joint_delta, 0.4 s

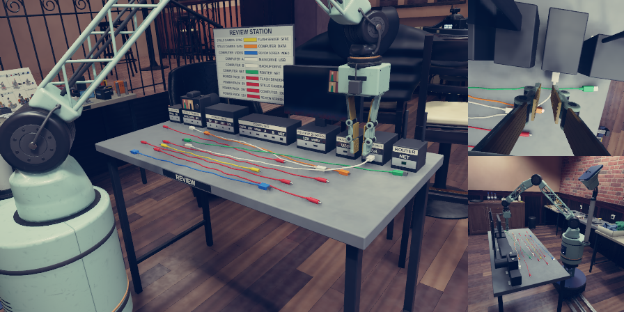R joints 31 42 90 0 47 -30, 759 -434 72, 1 0 -100, -1 -100 0, 24. Torso joints 17. Base. Camera -251 -874 466, 67 65 -36, 67 -74 -8

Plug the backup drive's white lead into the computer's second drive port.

R448442625498436424532 B500500500
